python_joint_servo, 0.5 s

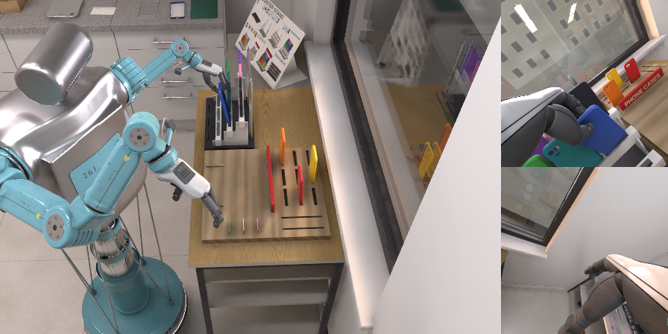R joints 96 6 -42 76 42 -115 44, 539 -73 606, 0 0 -100, 100 0 0, 96, tips 15 -12 123, 21 106 124, 4 106 125. L joints -37 14 88 102 83 -74 -40, 80 638 251, 31 -1 -95, -85 -45 -27, 0, tips 17 -42 122, 22 -55 122, 4 -54 123. Torso joints 459. Base. Camera 989 -552 1466, -36 56 -75, 84 54 0
right.servo_j([1.673, 0.111, -0.741, 1.331, 0.741, -2.013, 0.766])
right.gripper.move(0.096)
right.move_thumb(0.015, -0.012, 0.123)
right.move_index(0.021, 0.106, 0.124)
right.move_middle(0.004, 0.106, 0.125)
left.servo_j([-0.640, 0.253, 1.534, 1.778, 1.450, -1.294, -0.698])
left.gripper.move(0.000)
left.move_thumb(0.017, -0.042, 0.122)
left.move_index(0.022, -0.055, 0.122)
left.move_middle(0.004, -0.054, 0.123)
torso.move(0.459)
base.move(0.000, 0.000, 0.000)

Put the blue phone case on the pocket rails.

right.servo_j([1.672, 0.113, -0.740, 1.333, 0.741, -2.014, 0.766])
left.servo_j([-0.673, 0.366, 1.470, 1.750, 1.355, -1.315, -0.570])
left.move_thumb(0.018, -0.048, 0.119)
left.move_index(0.021, -0.051, 0.120)
left.move_middle(0.004, -0.051, 0.122)
